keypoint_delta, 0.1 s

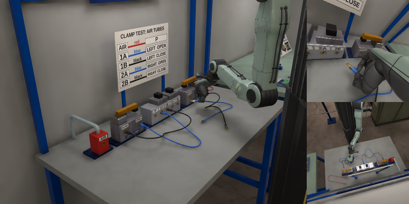R 244 615 1477, -13 99 -9, -20 7 98, 0, tips 22 43 129, 25 65 130, 8 54 76, -13 52 68. Base. Camera 689, -1 38 92, 100 2 0

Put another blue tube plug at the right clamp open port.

R509501517494500502501500503t502514493i502488494m500500500r500500500 B500500500
